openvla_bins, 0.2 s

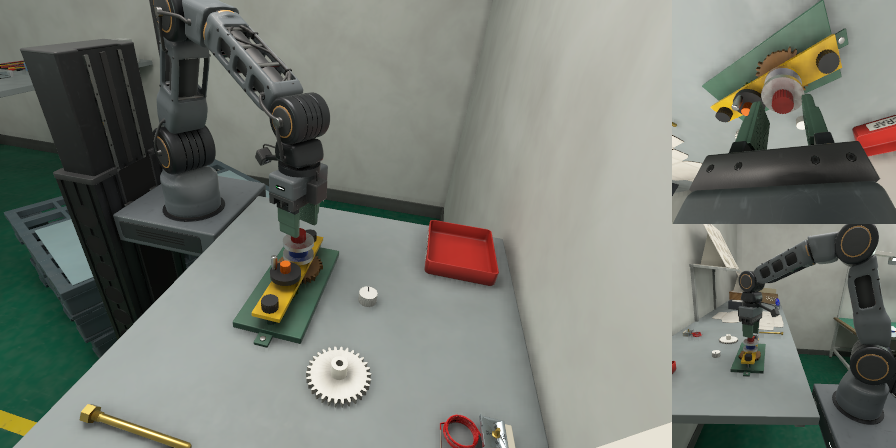R -67 -4 670, -6 85 53, 56 -41 72, 42. Base. Camera 482, 5 -85 -53

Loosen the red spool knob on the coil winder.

126 137 133 128 128 128 115 128 128 128
